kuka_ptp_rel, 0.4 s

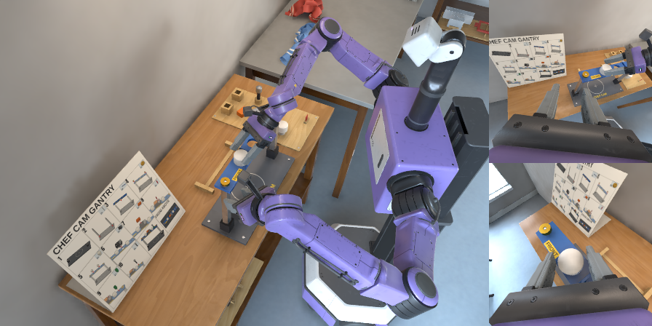R joints 120 25 73 103 68 53 36, 562 54 268, 57 44 -70, 61 -80 -1, 59. L joints 136 75 72 95 102 82 -49, 546 319 406, 52 -57 -64, -74 -67 0, 42. Torso joints 688. Camera 488 899 1269, 5 -63 -78, -100 -9 1

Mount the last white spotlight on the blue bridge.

R: PTP_REL {A1 5.19, A2 12.80, A3 2.18, A4 7.40, A5 7.54, A6 4.09, A7 -11.69}
R: GRIP(61.9)
L: PTP_REL {A1 -0.01, A2 -0.10, A3 0.00, A4 -0.01, A5 0.00, A6 -0.04, A7 0.08}
